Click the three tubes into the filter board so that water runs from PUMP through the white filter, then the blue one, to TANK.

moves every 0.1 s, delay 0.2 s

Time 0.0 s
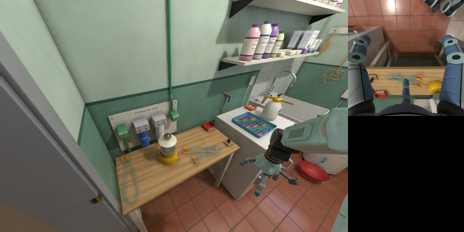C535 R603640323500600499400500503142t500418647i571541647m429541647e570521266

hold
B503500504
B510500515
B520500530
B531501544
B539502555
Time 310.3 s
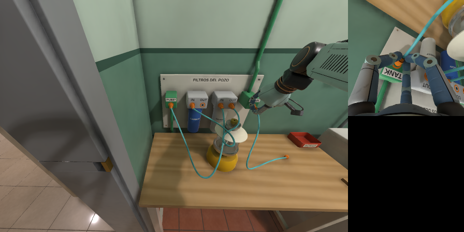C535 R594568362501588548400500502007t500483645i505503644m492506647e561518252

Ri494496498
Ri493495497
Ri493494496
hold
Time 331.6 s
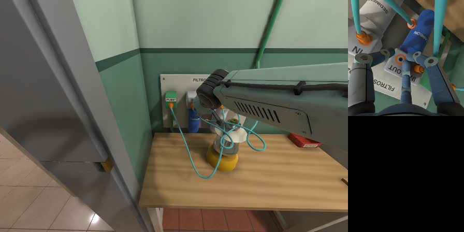C535 R535569366510565575401510505021t500466647i509504647m491506646e556513238

hold
hold
hold
hold
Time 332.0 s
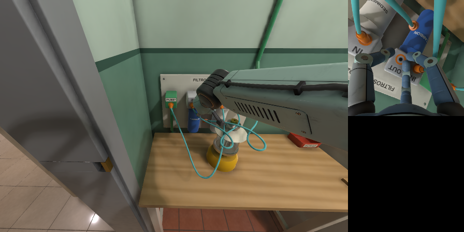C535 R535569366510565575401510505021t500466647i509504647m490506646e556513238

hold
hold
hold
hold
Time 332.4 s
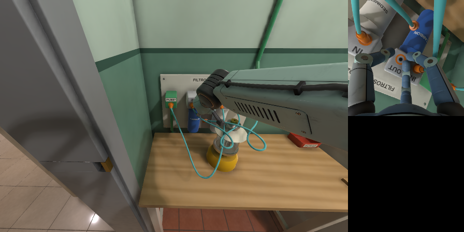C535 R535569366510565575401510505021t500466647i509504647m490506646e556513238

hold
hold
hold
R503498494497499500500
R506495487494498500500
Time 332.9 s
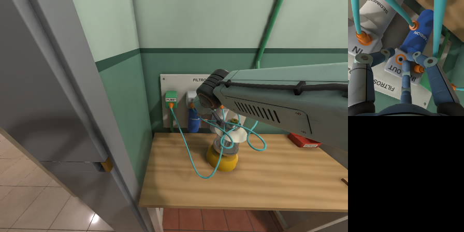C535 R535569366510565575401510505021t500466647i509504647m490506646e556513238

R507495487490496500500i501500500
R505497490486494501500
R503499494484493501500
R503499496483492501500
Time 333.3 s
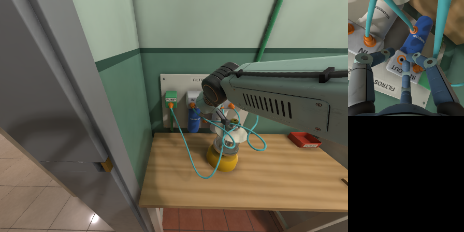C535 R537567362508572569400510501020t500466647i507505647m490506646e557513236

R503499498483492502500
R502500499483492502500
R502501499483492501500
R502502499482492501500
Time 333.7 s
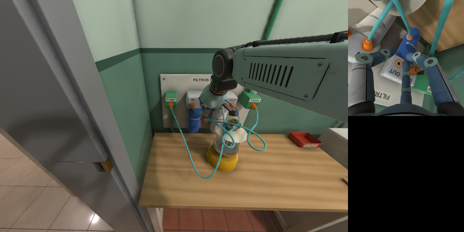C535 R538567359499587550401506487021t500466647i508505647m490506646e555514243

R503503500482492502500
R502505501483492502500
R502508501487494501500
R501509501491496500500
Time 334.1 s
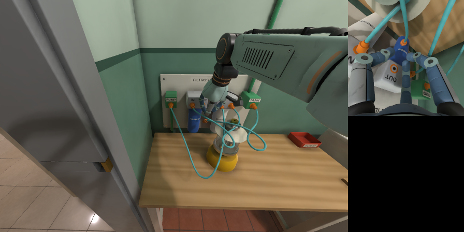C535 R538568358492596525403498475021t500466647i508505647m490506646e553520257

R500506501495498500500
hold
hold
hold
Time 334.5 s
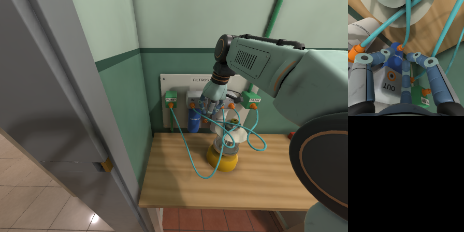C535 R539571358490599510405493469021t500466647i508505647m490506646e553525267

R498509501
R495518502500499500500
R495521504
R498520505500499501500
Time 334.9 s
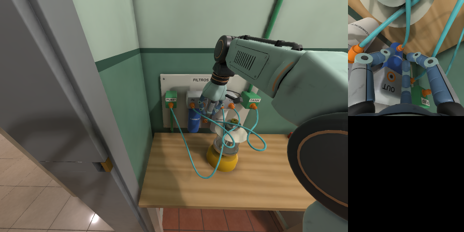C535 R538572358490599510405493469021t500466647i508505647m490506646e553525267

R500519503
R500516502
R500508501
hold
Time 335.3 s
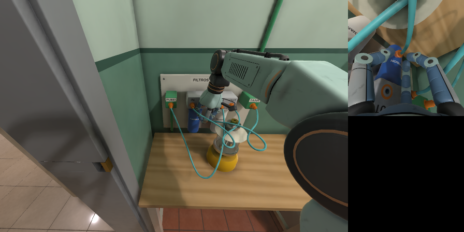C535 R537581360489599509406492467021t500466647i508505647m490506646e552526268

hold
hold
R500500501
R501501502
hold
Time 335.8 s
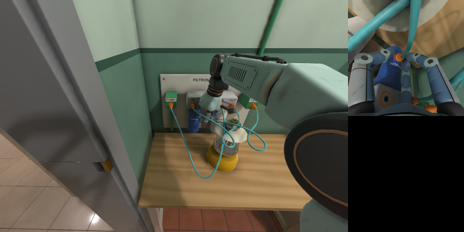C535 R537583360489599510406492467021t500466647i508505647m490506646e552526268

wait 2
Rt500505503
Rt500509500
Rt500514497
Rt500516494
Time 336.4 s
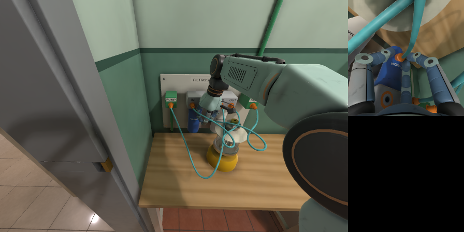C535 R537584361489599510406492467021t500467647i508505647m490506646e552526268

Rt500514495
Rt500513496m500498501
Rt500512496i500498499m500495501
Rt500512495i499496498m500491500
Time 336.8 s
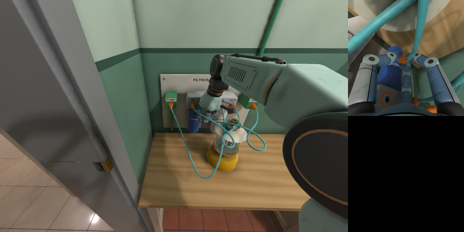C535 R537584361489599510406492467013t500481645i509506647m490509646e552526268

Rt500513495i498493497m502489498
Ri496491496m505488495
Ri495489495m504488495
hold
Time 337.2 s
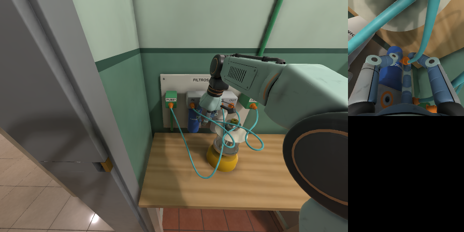C535 R537584361489599510406492467013t500484645i510507647m489510649e552526268

R500499499
R501495496502500500500
R502490493504500501500
R503486491505500502500
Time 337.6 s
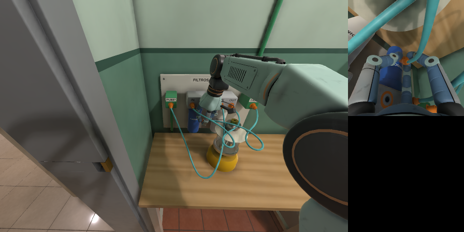C535 R537583361489599510406492467012t500484646i511504647m489509648e552526268

R503487491506501502500
R502488491505501502500
R501490492503500501500
R501494496
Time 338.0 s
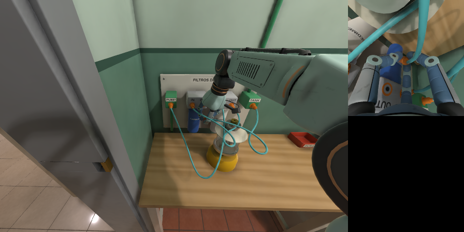C535 R538579357486598517406493467012t500484646i511504647m489509648e554521260

hold
hold
hold
hold
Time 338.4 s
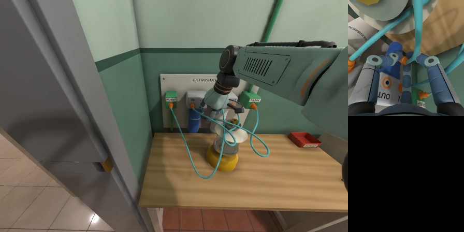C535 R539576356485597520406493467012t500484646i511504647m489509648e554519256

hold
Rt500495499i490498496m500498499
Ri488499495
Rt500494498i487501494
Rt500494498i488500494m500498499
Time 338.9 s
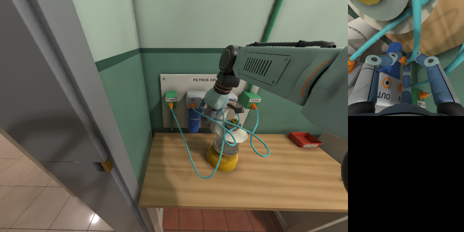C535 R539576356486597520406493467013t500480646i508503646m488508648e554519256

Rt500491500i499499499
Rt500489502i503499502m501499499
Rt500493502i505499502
Ri504500502
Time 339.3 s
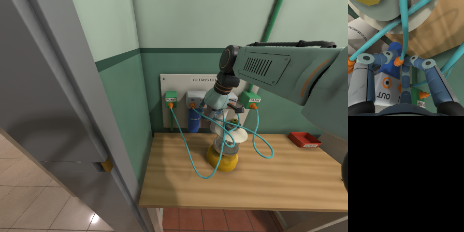C535 R539576356485597520406493467015t500472644i499502642m487507647e554519256

Rt500499501
hold
hold
hold
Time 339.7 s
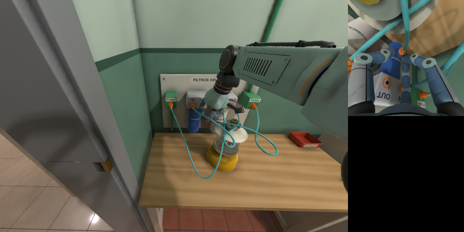C535 R539576356486597520406493467018t500466646i503502644m488507647e554519256

hold
hold
hold
hold
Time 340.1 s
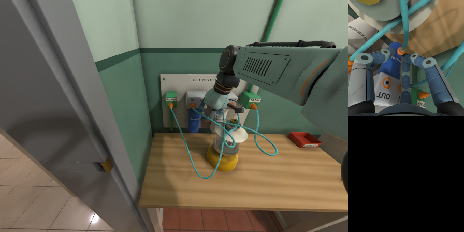C535 R539576356486597520406493467018t500466647i503502644m488507647e554519256

hold
hold
hold
R500501499496498497500
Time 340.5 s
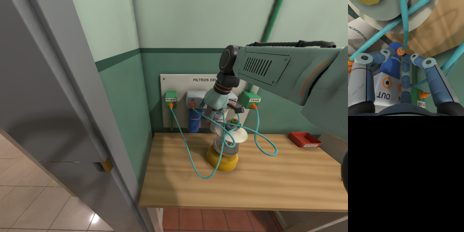C535 R539576356486597520406493467018t500466647i503502644m488507647e554519256

R500503499493496494500
R500503500491495493500
R499503499491494493500
R499504500491494493500
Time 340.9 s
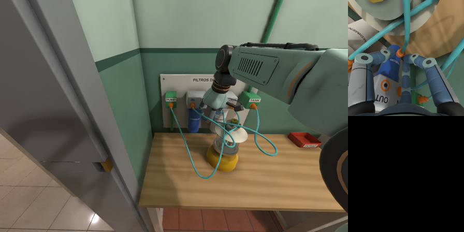C535 R539577355491599513407496464018t500466647i503502644m488507647e553521260

R499504500491495493500
R499505500493496494500
R499506498495498496500
R500504498498499498500
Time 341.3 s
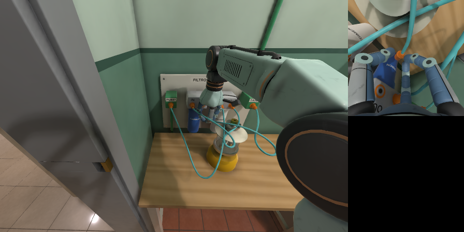C535 R539578355500600499410500457019t500466647i504502644m488507647e551526269

R500502500
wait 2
R500501501
hold
R500501501
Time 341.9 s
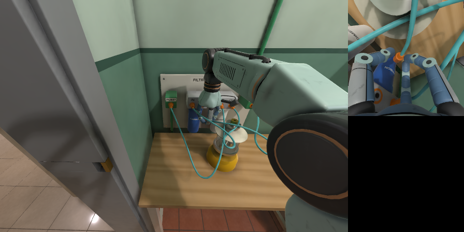C535 R539579354503600496411501455019t500466647i503502644m488507647e550528271

hold
hold
Rt500509500
Rt500506502
Rt500513497
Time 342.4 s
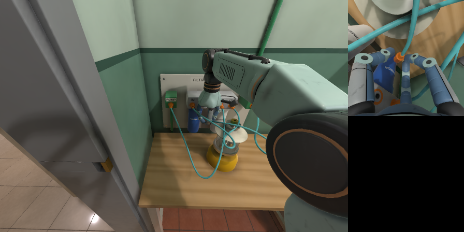C535 R539580355503600496411501455018t500466647i503502644m488507647e550528272

Rt500515495
Rt500515494
Ri500497499
Ri499492498m500497499
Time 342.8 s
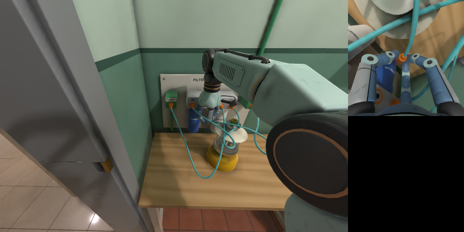C535 R539580355503600496411501455013t500478646i504505645m488507647e550528271

Ri497489496
Ri496488496
hold
hold
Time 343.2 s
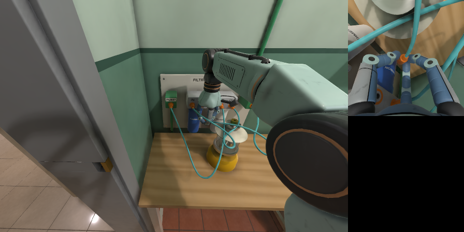C535 R539580355503600496411501455013t500479645i505506645m488508646e550528271

R501491500502501501500
R501482500505502503500
R500476500509504504500
R498474500512507505500
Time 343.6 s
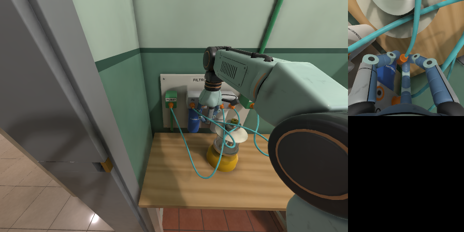C535 R539577355502600499410501456012t500479646i504505645m488507646e550528271

R497476500514509506500
R496480501514509506500
R495483502514509505500
R494486502514510505500
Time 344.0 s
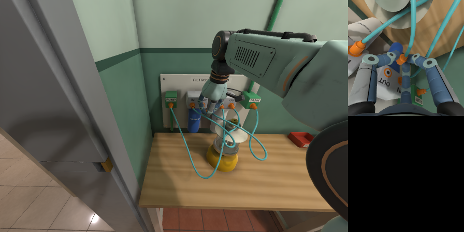C535 R538567355495598517406501466012t500479646i504505646m488507646e552522262

R493488502515511504500
R493490502515511503500
R492492503514511502500
R491494504514511502500
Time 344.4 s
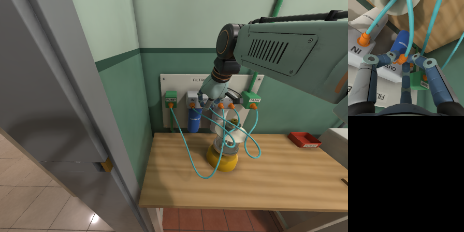C535 R535561357493592538402500481012t500479646i504505646m488507646e554517250

R490496503513510502500
R491496503512509501500
R493498503509507500500
R494499502506505500500
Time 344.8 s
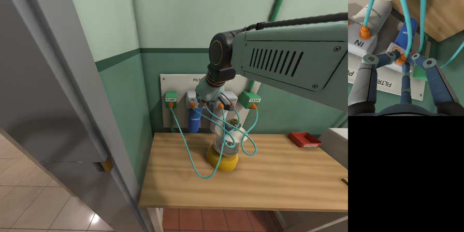C535 R532559359498582557400500497012t500478646i504505646m488507646e555514240

R496499501504503500500
hold
hold
R504506500499500501500
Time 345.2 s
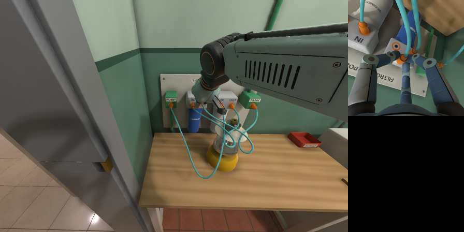C535 R530558360502577564400500503012t500478646i504505646m488507646e556513238

R508512500498501502500
R509515500497501503500
R509515501497501503500
R508514503497501503500
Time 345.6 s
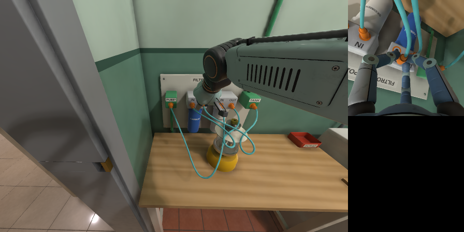C535 R532561360501578562400498504012t500478646i504505646m488507646e556513238

R506513504497501503500
R503510506
R501506506
R501503504
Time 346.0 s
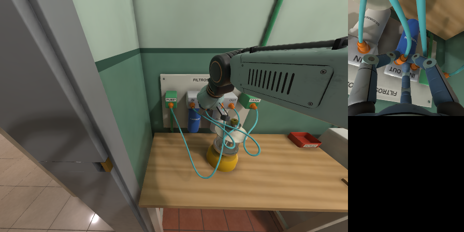C535 R535567361498581559400494505012t500478646i504505645m488507646e556514239

hold
hold
hold
R499501501503500499500
R498501502505500499500
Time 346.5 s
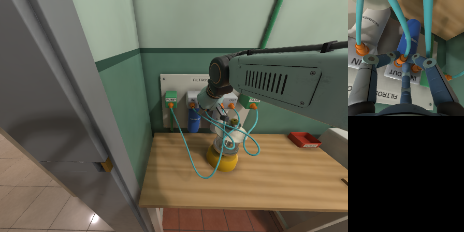C535 R535568363498581559400494505012t500478646i504505646m488507646e555514241

R499501502504500499500
R499501502
R499501503
R499501504
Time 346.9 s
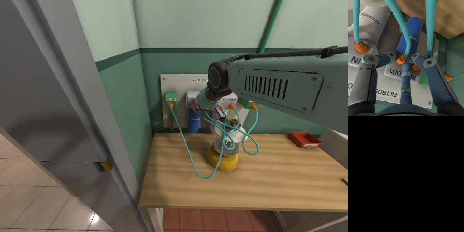C535 R535568363499578563400495505012t500478646i504505646m488507646e556514240

R500501504
R500501503
R500500503
R500499503
